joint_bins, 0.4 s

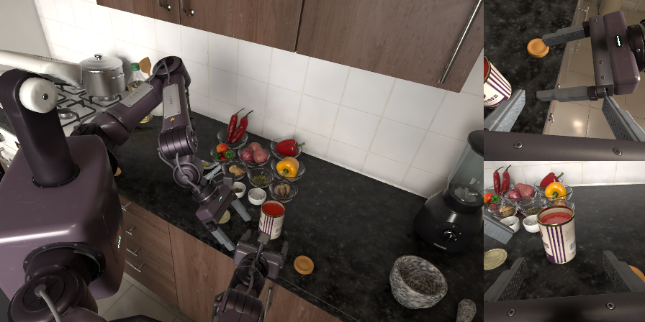R joints 94 62 -114 125 -3 -8 -98, 499 -20 111, 50 78 -37, 84 -54 -1, 94. L joints 119 38 -102 137 -58 -20 -27, 423 -1 146, 56 -40 -73, -59 -80 -1, 97. Torso joints 713. Camera 267 -521 792, 22 76 -61, 97 -23 6

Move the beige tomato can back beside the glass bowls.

128 128 128 128 128 128 128 224 132 141 130 141 125 131 129 224 128
